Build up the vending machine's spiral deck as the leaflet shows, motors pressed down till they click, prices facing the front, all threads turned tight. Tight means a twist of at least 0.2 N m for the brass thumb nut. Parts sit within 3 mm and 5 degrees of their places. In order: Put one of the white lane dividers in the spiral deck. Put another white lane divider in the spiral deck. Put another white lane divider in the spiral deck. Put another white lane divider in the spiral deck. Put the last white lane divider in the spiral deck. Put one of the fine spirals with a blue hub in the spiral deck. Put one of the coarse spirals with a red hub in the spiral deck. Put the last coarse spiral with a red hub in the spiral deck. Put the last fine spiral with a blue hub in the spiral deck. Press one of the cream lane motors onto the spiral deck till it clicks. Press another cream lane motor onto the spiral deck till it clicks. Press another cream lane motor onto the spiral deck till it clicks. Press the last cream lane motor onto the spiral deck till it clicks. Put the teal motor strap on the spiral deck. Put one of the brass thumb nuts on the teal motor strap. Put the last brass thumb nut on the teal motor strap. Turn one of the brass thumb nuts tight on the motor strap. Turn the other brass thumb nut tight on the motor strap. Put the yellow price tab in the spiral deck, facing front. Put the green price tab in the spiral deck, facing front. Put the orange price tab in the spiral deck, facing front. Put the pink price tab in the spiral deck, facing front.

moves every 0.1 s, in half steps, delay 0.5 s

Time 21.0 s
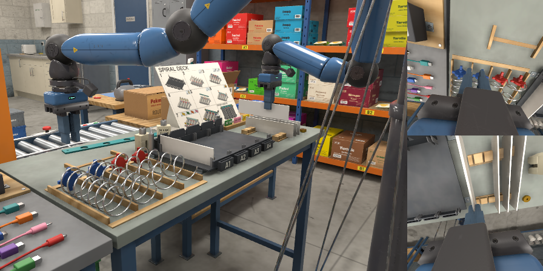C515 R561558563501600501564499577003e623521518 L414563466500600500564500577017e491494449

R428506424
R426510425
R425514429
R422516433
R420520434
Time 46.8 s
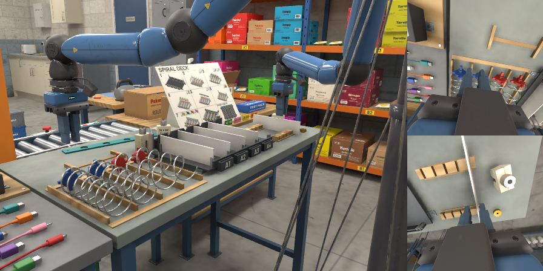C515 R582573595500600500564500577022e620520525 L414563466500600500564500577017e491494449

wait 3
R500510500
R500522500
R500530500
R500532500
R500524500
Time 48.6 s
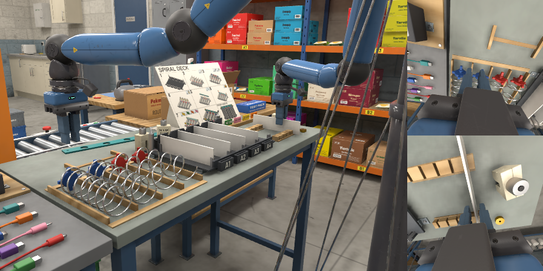C515 R582581596501600500564500577022e620520525 L414563466500600500564500577017e491494449

hold
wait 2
R500488500
R500470500
R498450498
R497436495
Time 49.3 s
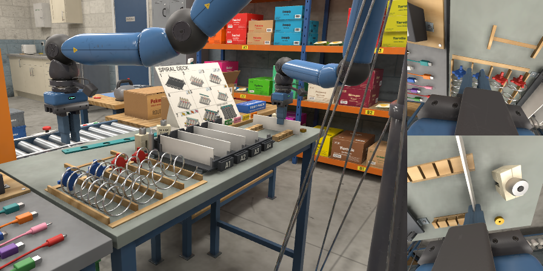C515 R583582596501600500564500577003e620520525 L414563466500600500564500577017e491494449

R483434482
R461444461
R445462439
R433478429
R429490422500500502500
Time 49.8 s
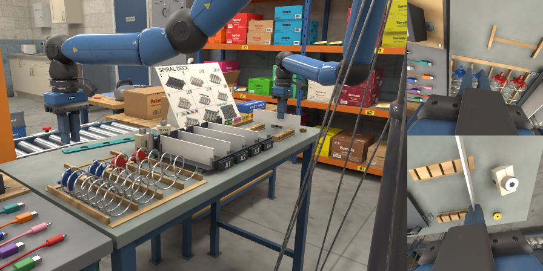C515 R582572595500600500564500577003e620520525 L414563466500600500564500577017e491494449

R425500419
R425508421
R426512423
R433516431
R445518441
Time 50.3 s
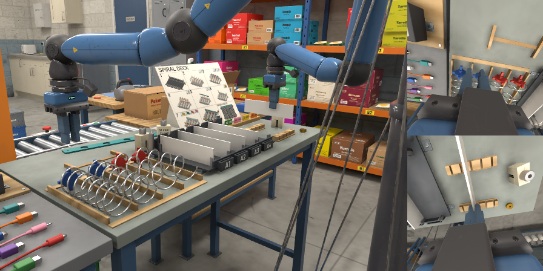C515 R567562579501600501564499577003e620520522 L414563466500600500564500577017e491494449

R464518460
R482518480
R493514492
hold
hold
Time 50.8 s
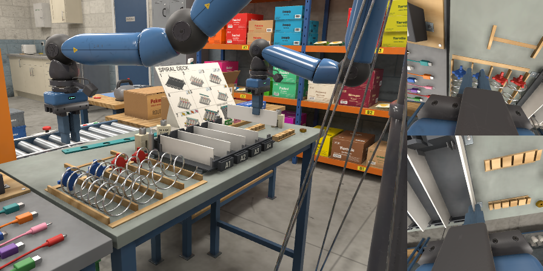C515 R549566560501600501564499577003e617520521 L414563466500600500564500577017e491494449

hold
hold
hold
hold
hold
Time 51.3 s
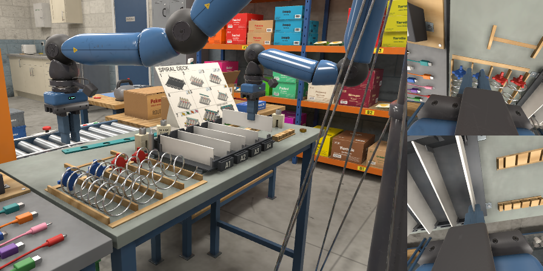C515 R546568557500600500564500577003e617520521 L414563466500600500564500577017e491494449

R495506505500502500500
R492514511
R492520507
R498524502
R500528500
R500530500
R500524500
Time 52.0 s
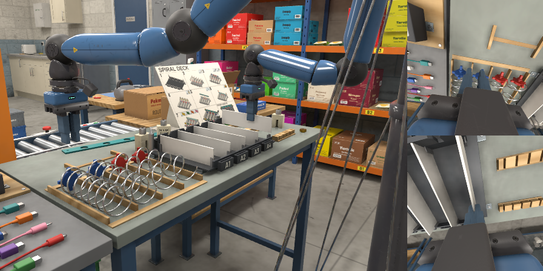C515 R545570558500600500564500577003e616520522 L414563466500600500564500577017e491494449

R500516500
hold
hold
hold
R500502500500500500537
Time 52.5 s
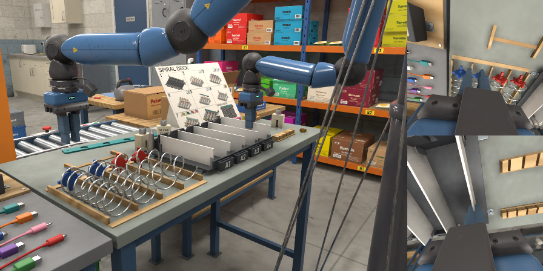C515 R545577558500600500564500577003e616520522 L414563466500600500564500577017e491494449

hold
hold
hold
hold
hold
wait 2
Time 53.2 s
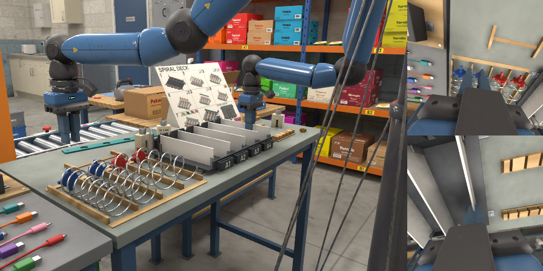C515 R545578558500600500564500577008e616520522 L414563466500600500564500577017e491494449

R502488500 L508502500
R502472500 L521506498
R509454506500504500500 L536514495
R522438513500512500500 L548520494
R541440527500524500500 L550526494500502500500
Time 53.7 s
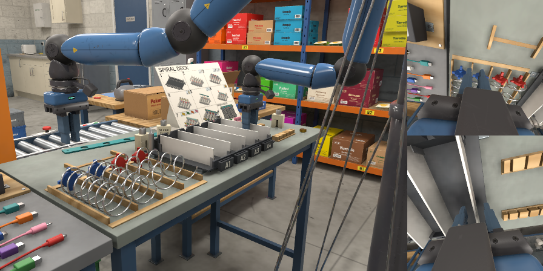C515 R545578558500600500564500577040e616520522 L414563466500600500564500577017e491494449

R563458542500534500500 L542528496
R579480553500542500500 L525524497
R584500556500546498500 L511518498
R582516558500546498500 L502512498
R580530556500544498500 L500504500
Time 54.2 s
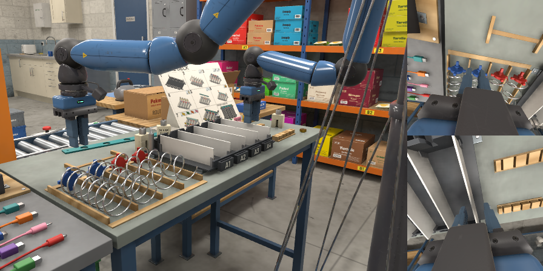C515 R548567561500600500569500572040e617520522 L423567465500600500564500577017e501503447

R570538547500538498500
R554540536502528500500
R536534524502518500500
R518526512500510498500
R505516503500504498500
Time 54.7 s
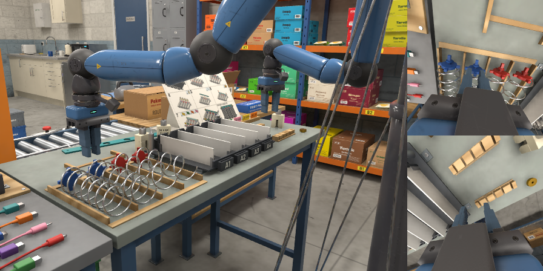C515 R569565575500600499592500539040e624521518 L427572465500600500564500577017e505505447

R500506502
hold
hold
hold
hold
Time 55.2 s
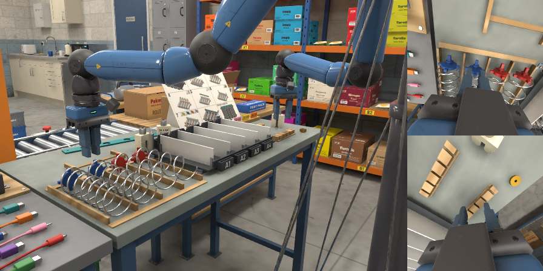C515 R580574582500600499598500520040e625521517 L427572465500600500564500577017e505505447

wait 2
L504510501
L506520501500498500500
L504522501
L502516500
L500508500
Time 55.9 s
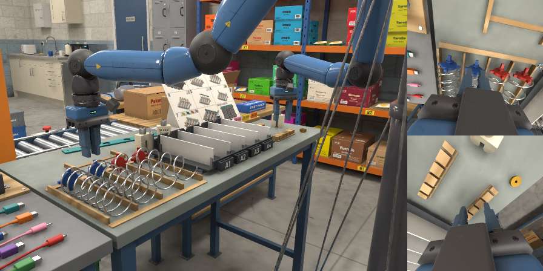C515 R580575582500600500598500520040e625521517 L427572465500600500564500577017e505505447

hold
hold
hold
L500500500500500500483
hold
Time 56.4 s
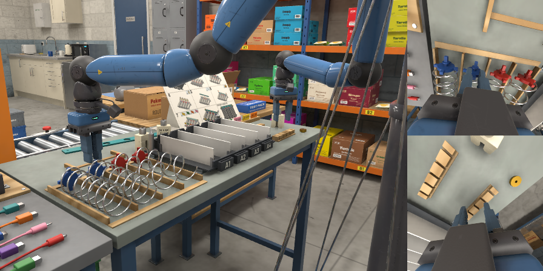C515 R580575582501600500598500520040e625521517 L428577465500600500564500577017e505505447

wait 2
L502498500
hold
L500488500
L500470500
L500444500
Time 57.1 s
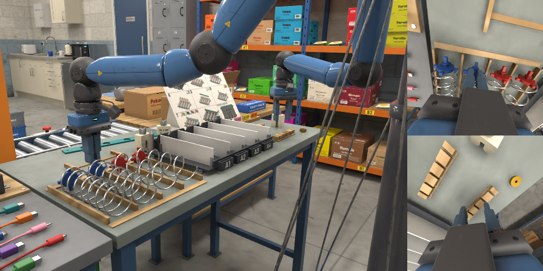C515 R580575582501600500598500520040e625521517 L428577465500600500564500577007e505505447

L500420500500500500500
L506410511
L516412530
L526426552
L535442575
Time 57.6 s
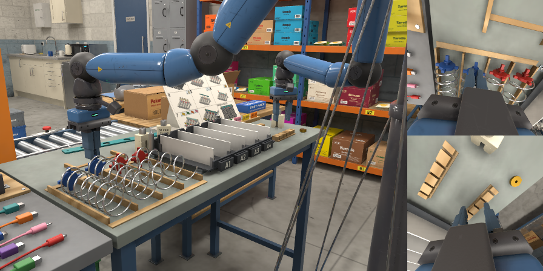C515 R580575582501600500598499520040e625521517 L428570465500600500564500577007e506506447

L545458587
L552470593
L554478593
L554484591
L557488590
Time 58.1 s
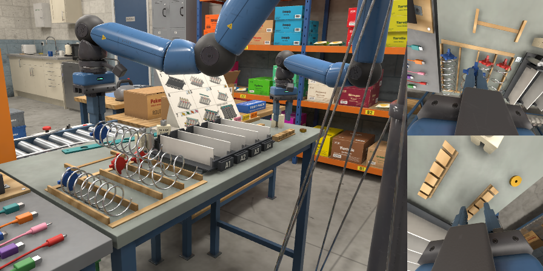C515 R580575582501600500598499520040e625521517 L433549476500600500564500577007e508506451

L559492590
L561494588
L564496587
L565500587
L566502585
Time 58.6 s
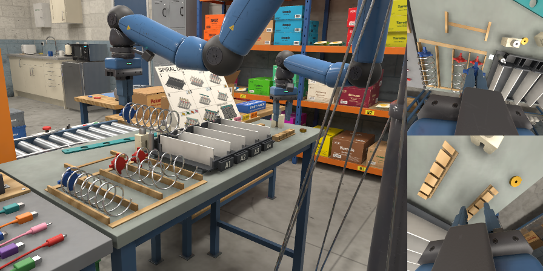C515 R580575582501600500598499520040e625521517 L448544501500600500563500577007e513507461

L568504584
L568506584
L569508582
L571508580
L573510579
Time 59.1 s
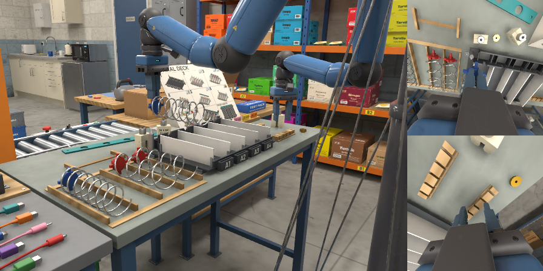C515 R580575582501600500598499520040e625521517 L465543525500600500564500577007e520506471

L574512577
L576514575
L577516573
L575518569
L572522564
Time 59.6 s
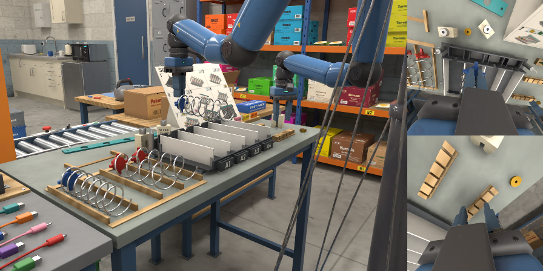C515 R580575582501600500598499520040e625521517 L485546548500600500563500577007e526503481

L561526552
L542528533
L523526517
L509522506
L500514500
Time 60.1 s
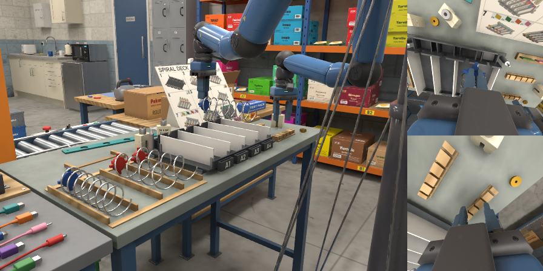C515 R580575582501600500598500520040e625521517 L505552568500600500564500577007e533497493

hold
hold
hold
hold
hold
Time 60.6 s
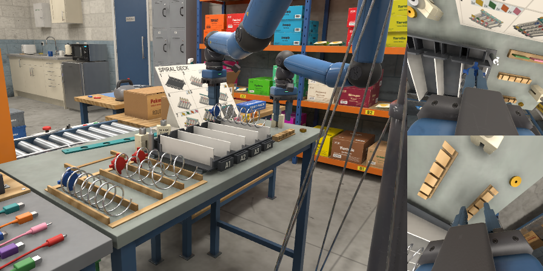C515 R580575582501600500598500520040e625521517 L511559573500600500564500577007e535494497

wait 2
L504508499500502498500
L506518499501502496500
L504530499
L500536500
L500540500
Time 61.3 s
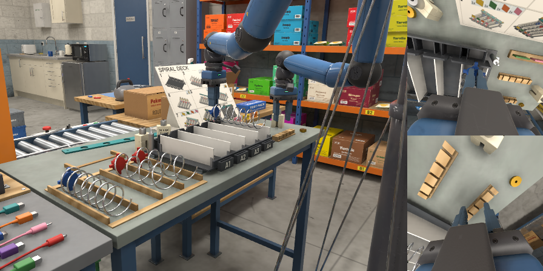C515 R580575582501600500598500520040e625521517 L511559573500600500564500577007e535494496

L500538498
L502528498
L502516498
L502506498
hold
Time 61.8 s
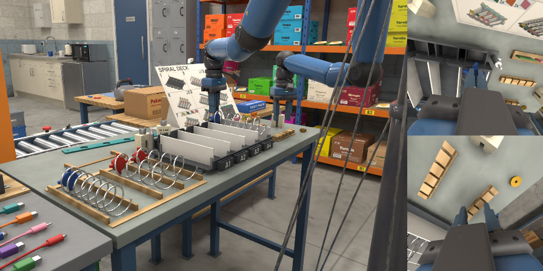C515 R580575582501600500598500520040e625521517 L512567573501600500564499577007e535493498

hold
L500500498498500500510
hold
L500500498500500500500
hold
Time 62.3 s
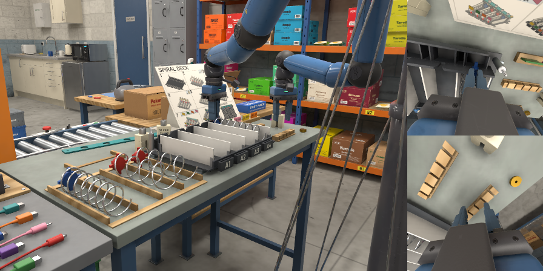C515 R580575582501600500598500520040e625521517 L512572573501600501564499577007e534492499

hold
L500500500
L500496500
L500480500
L498464498
L494454491
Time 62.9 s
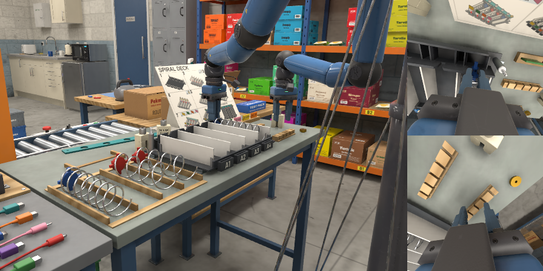C515 R580575582500600500598500520040e625521517 L512572572501600500564499577017e535492499

L485452476
L465458454
L448470434498500498500
L437480421
L434488415
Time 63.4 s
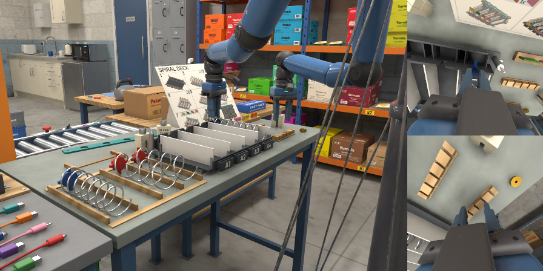C515 R580575582501600500598500520040e625521517 L512567572501600500564499577017e535494496

L434494415496500499500
L436496417
L436500417
L436504415498500500500
L436506417
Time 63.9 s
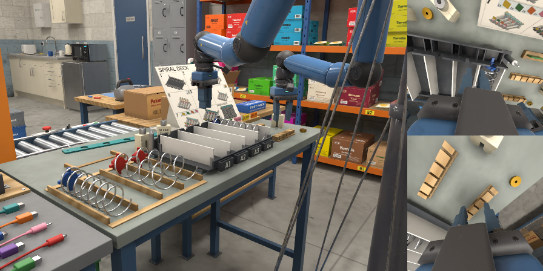C515 R580575582500600500598500520040e625521517 L499558556502600500564498577017e531504482

L434506417498500500500
L436510415496500497500
L436512417
L437518419
L437522419498500500500
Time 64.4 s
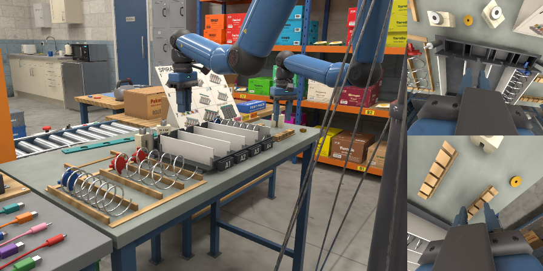C515 R580575582500600500598500520040e625521517 L482558533503600499564499577017e527509470

L439526420
L442530425
L453536441498500500500
L468538459
L484532478
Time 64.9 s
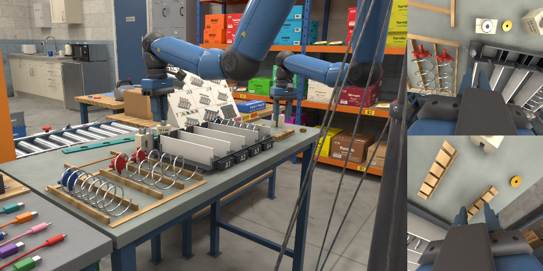C515 R580575582500600500598500520040e625521517 L464561511505600498564499577017e522511461

L495520495
L498508500
L500502500
hold
hold
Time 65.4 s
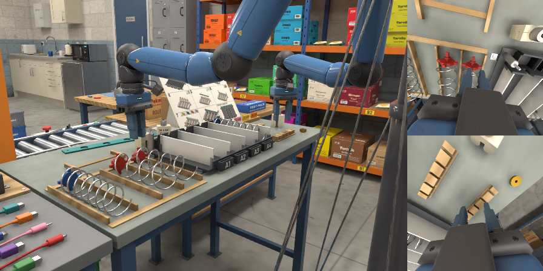C515 R580575582501600500598500520040e625521517 L451571494506600497564499577017e517510456

hold
hold
hold
L502510500500500502500
L502520500
